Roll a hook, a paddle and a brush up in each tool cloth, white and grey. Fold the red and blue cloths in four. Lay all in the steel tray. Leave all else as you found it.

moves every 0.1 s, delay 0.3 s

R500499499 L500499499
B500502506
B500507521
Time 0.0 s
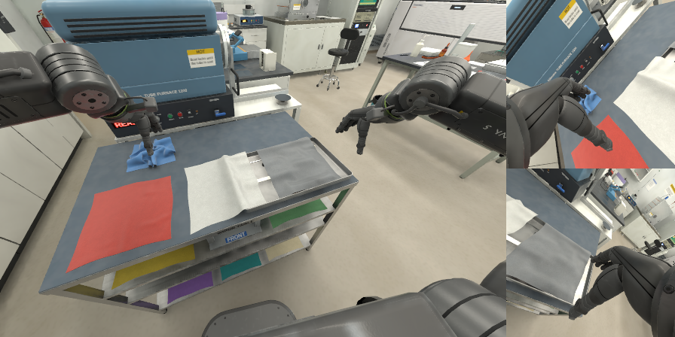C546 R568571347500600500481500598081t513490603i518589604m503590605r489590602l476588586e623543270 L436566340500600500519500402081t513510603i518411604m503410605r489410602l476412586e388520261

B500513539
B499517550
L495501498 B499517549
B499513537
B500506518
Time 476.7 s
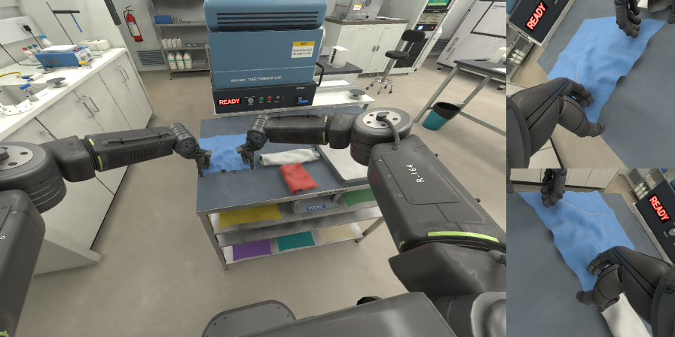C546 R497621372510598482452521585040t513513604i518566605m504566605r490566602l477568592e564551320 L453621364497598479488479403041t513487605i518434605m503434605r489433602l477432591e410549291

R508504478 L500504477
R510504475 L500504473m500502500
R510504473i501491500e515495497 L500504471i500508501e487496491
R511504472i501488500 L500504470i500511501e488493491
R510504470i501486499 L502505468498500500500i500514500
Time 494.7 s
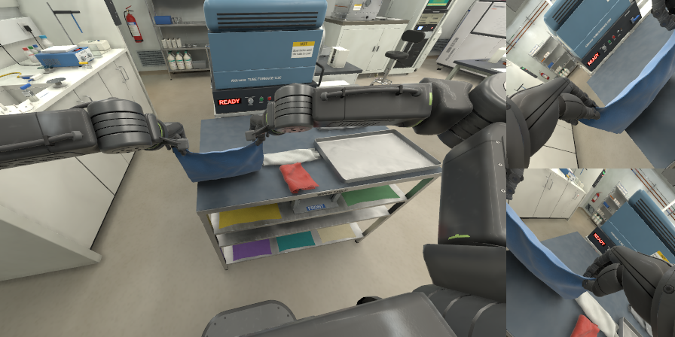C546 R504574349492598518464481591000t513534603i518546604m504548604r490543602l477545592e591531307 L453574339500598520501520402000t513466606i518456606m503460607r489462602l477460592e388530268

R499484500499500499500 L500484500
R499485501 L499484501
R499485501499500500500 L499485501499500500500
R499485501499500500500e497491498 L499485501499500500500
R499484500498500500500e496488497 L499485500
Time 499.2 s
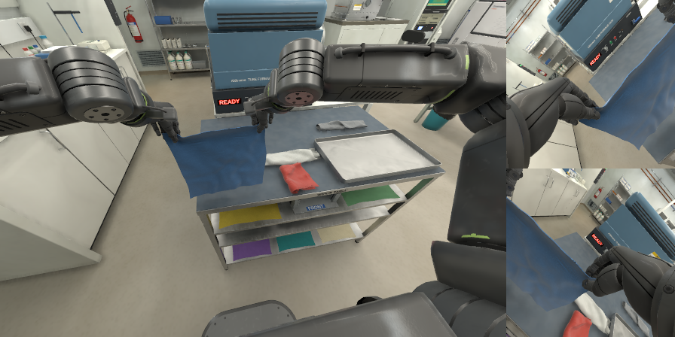C546 R505561346494599513464486592000t513534603i518546604m504548604r490543602l477545592e590522304 L452561337500599514502514401000t513466606i518456606m503460607r489462602l477460592e390522264

R501506495 L500506495
R501506497 L500506497
R500506500 L499506500499499500500
R500505503500501500500 L499506503
R500505504 L499506504
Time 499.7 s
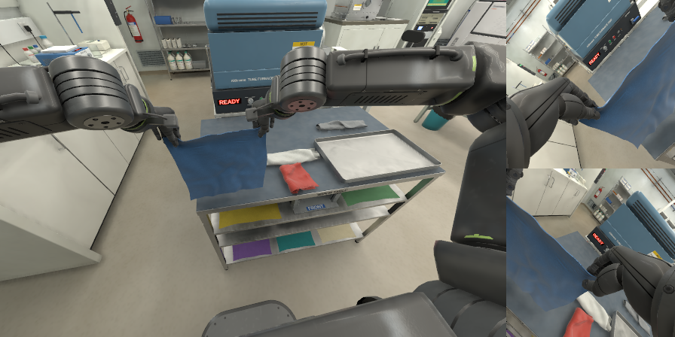C546 R505563344495599513464486592000t513534603i518546604m504548604r490543602l477545592e591521302 L453563335500599514502514401000t513466606i518456606m503460607r489462602l477460592e389522264

R499505505 L499505504500499500500
R499506505500501500500 L499505504
R499506506500502500500 L499505506501498500500
R498506508 L498506509
R498505511500502500500 L498506511500498500500
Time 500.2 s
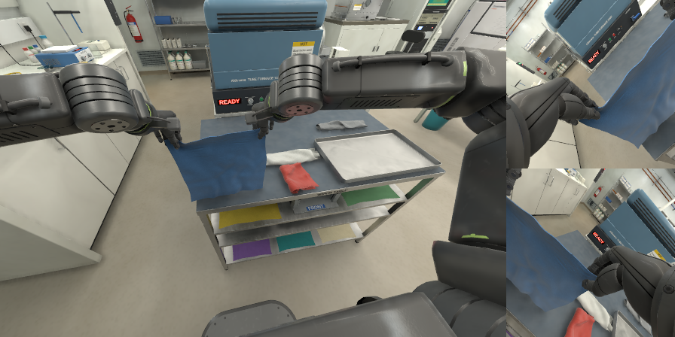C546 R505565345495599513465486593001t513534603i518547605m504548604r490543602l477545592e591522303 L452565336500599513503513401000t513466606i518456606m503460607r489462602l477460592e389523264

R498505512500502500500 L497506512500498500500
R498505512500502500500 L497505513500498500500
R498506513500502500500 L497506513500498500500
R497510514500502500500 L497509514500498500500
R497514516501502500500 L497514516500498500500
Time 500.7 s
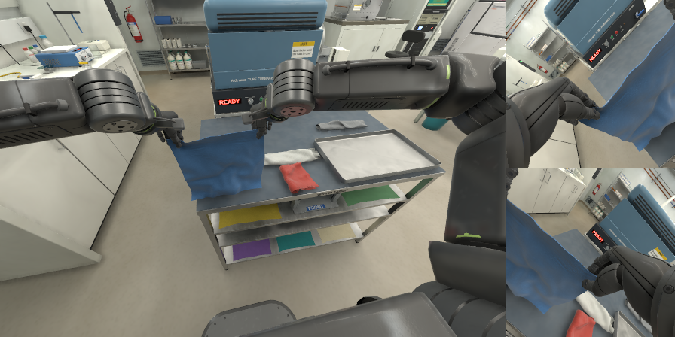C546 R504567348495599513467486593001t513534603i518547604m504548604r490543602l477545592e589523305 L452568339499599514505514401000t513466606i518456606m503460607r489462602l477460592e390524267

R496517518501502500500e489506509 L497517518501497500500e507506512
R496519519501503500500e489507509 L496519519
R496519519 L496520519501498500500
R496520519500502500500 L496520519500498500500t500487496i499507497
R496520519500502500500 L496520519500498500500
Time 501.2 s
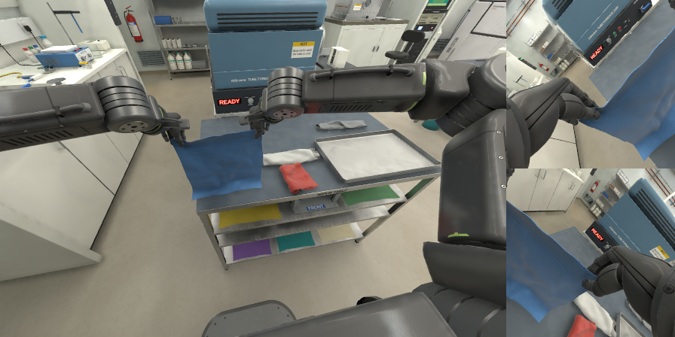C546 R503572354496599513470486594001t513534603i518547604m504548604r490543602l477545592e586526308 L451572346499599513508513401000t513466606i518456606m503460607r489462602l477460592e392526270

R497520520500502500500 L496520519500498500500
R497520519500502500500 L496520519500498500500
R497520519501502500500 L496519519501498500500
R496520519501502500500t500502499 L496520519501498500500
R496520519501502500500 L496520519501498501500t500486496
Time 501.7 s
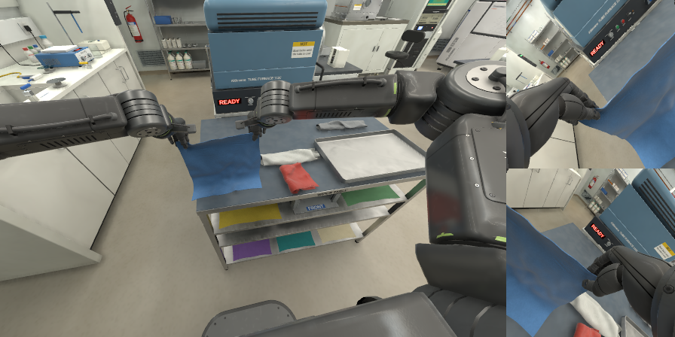C546 R501579362496599513472487595001t513534603i518547604m504548604r490543602l477545592e582529311 L449580353499599513511513401000t513466606i518457606m503460607r489462602l477460592e395530275

R496519519500502500500t500503499i500498500m500499500 L496520519500498501500t500485495i499508497m500505497
R497520519500502500500t500505499 L496519519500498500500t500486496i499507498
R497520519500502500500t500503499 L496520519500498500500t500487497i499506498m500504498
R497519518501502500500t500501500 L496518518501498500500
R497514513t500503499r500499500l500499500 L497514513t500487496i499508497
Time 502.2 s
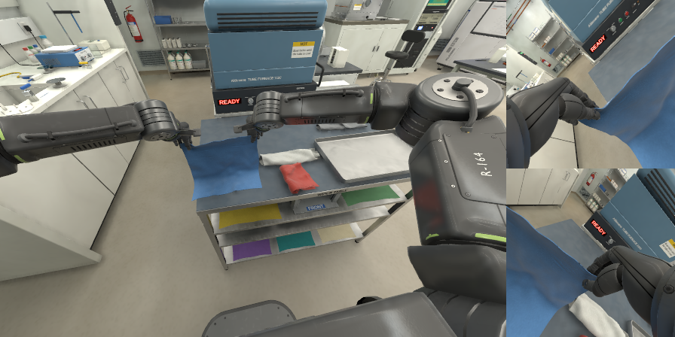C546 R500588370497599513475487596000t513535603i518547605m504548605r490543602l477545592e578534314 L447588362498599513513513402000t513466606i518457606m503460607r489462602l477460592e397534279

Rt500504499i500497499m500499500 Lt501486496
Rt500502500i500498499 Lt500488497i499507498
hold
hold
Rt500502499i499497499
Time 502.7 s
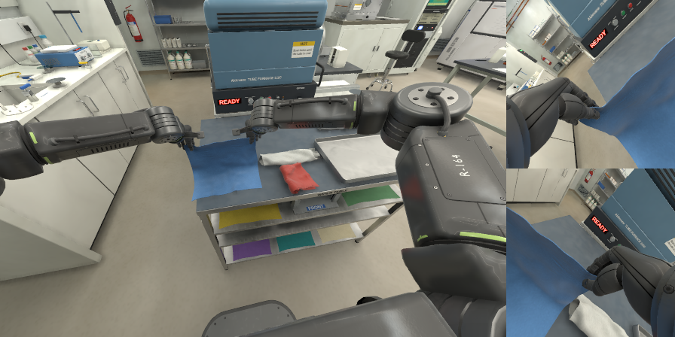C546 R499594376497599513477486596000t513535603i518547605m504548605r490543602l477544592e574538316 L446594367498599513515514402000t513465606i518455606m502460607r489462602l477460592e400538282

hold
R501500498 L500500498
R502502494501500501500 L502502493501500500500
R503504488502499501500 L503505487503501500500
R504507484503499501500 L504507482504501500500
R504508482504498501500 L504508479504502501500
R504508481504498501500 L505508478504502501500
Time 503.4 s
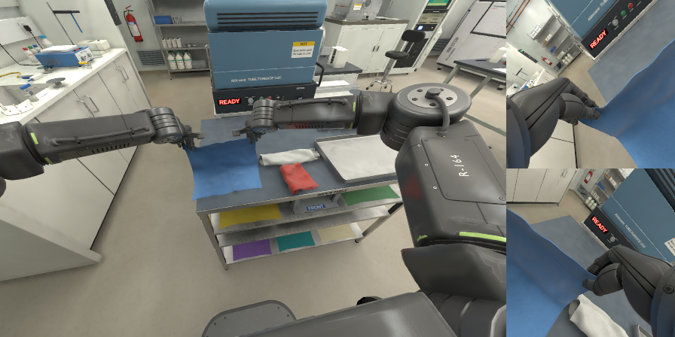C546 R499594376497599514477486596000t513535603i517547605m504547605r490542602l477544592e574538316 L446594367498599514515514402000t513466606i518456606m502460607r489462602l477460592e400539283

R504509481505498501500 L504509478504502501500
R504511480505497501500 L505512478505503500500i499507498
R504515480506497502500 L504515478506503500500
R504517480506497502500e512511497 L504517478506503500500
R504518480506497502500 L504518478506503501500
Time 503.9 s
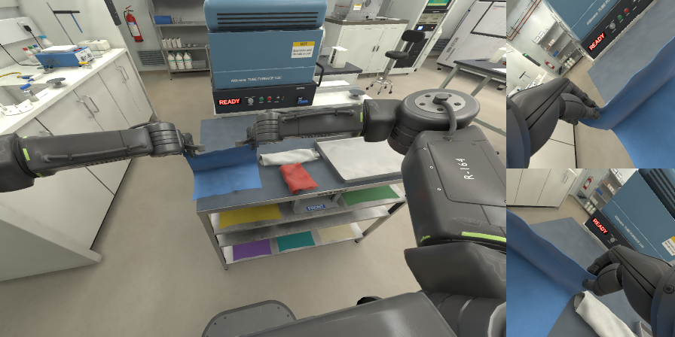C546 R500597370495598518475481595000t513535603i517547605m504547605r490542602l477544592e578540315 L448597360497598519513519403000t513466606i518456606m502460607r489462602l477460592e396541280

R504519480506497502500 L504518478506503501500e493513494
R504519480506497502500 L505519478506504501500e493514494
R504519481506496502500 L504520480507504500500e492515493
R504520483506496502500 L504520482507504500500
R504520485506496502500 L503521484507503500500
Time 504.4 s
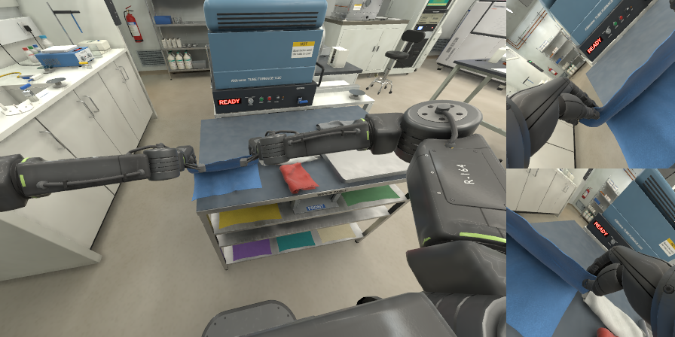C546 R501604363492596526472473592000t513535603i517547605m504547605r490542602l477544592e583544314 L449603353497596527509527404000t513465606i518456606m502460607r489462602l477460592e392546277

R503521485506497502500 L502521485506503500500
R503521486506497503500 L503520485506503500500
R503520486506497503500 L503520485506503500500
R503518488506497503500 L502519487506503500500
R502517490505498502500e502516498 L501517490506503501500
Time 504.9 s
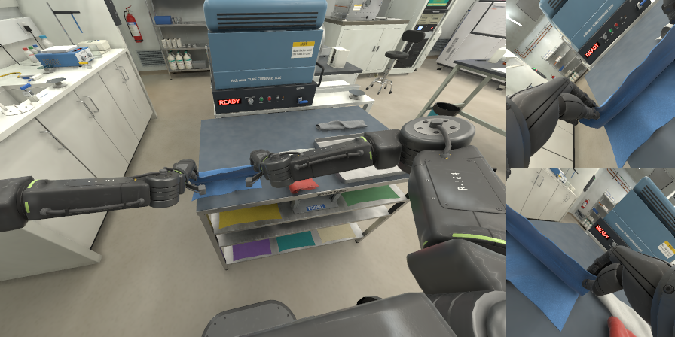C546 R503611357488594533469465588000t513535603i517547605m504547605r490542602l477544592e586551313 L451611347498594535505535407000t513465606i518456606m502460607r489462602l477460592e390552274

R502516492505498502500e500512499 L501515493506502500500
R501514494505498502500e500511499 L501514494505502500500
R501509496e500508499 L501510495
R501505497e500506499
hold
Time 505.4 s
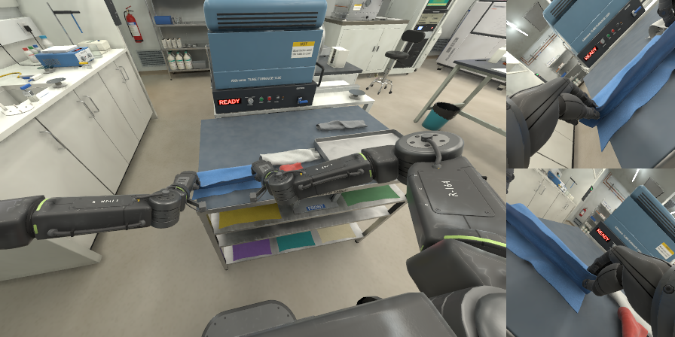C546 R503618353484591539467458584000t513535603i517547605m504547605r490542602l477544592e588558312 L451618343499590543501543410000t513465606i518456606m502460607r489462602l477460592e388559272

hold
hold
hold
R500499499497501499500 L500499499497499500500
R500499498494502498500t500501500i500499500r500502500l499502500 L500499498494498500500t500490497i499506498m501502498r500499500l500499500
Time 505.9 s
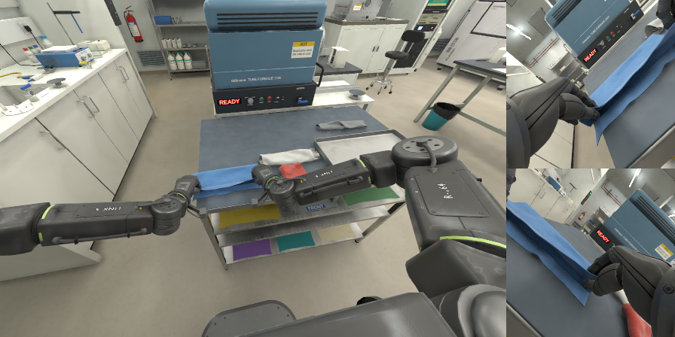C546 R503621353482589542466455583000t513535603i517547605m504547605r490542602l477544592e588560312 L451621342500589545500545411000t513465606i518456606m502460607r489462602l477460592e388561272

R500499498492502497500t500496501i500502500m500502500r500506500l499506500 L500499498492498500500t500498499i500501499m501496499r500493500l499496500
R500499498491502496500t500494501i500503500m500503500r500508500l499507500 L501499498490498500500t500497499i500502499m501499499r500496500e504487507
R500499497490502496500t500490500i500507500m500507500r500510500l500507500 L501499498490498500500t500503499i500498499m501494499r500493500l500493500
R500499497490502496500t500496500i500503500m500502500r500504500 L501499498489498500500t500501498i499501499m500497499r500498500l500497500
R500499497490503496500t500493500i500506500m500506500r500507500l500507500 L501499497489497500500t500507498i499495499m500491499r500493500l500495500
R500499497490503496500t500497500i500503500m500503500r500503500l500505500 L501499497489497500500t500502499i499498499m500498500r500498500l500498500
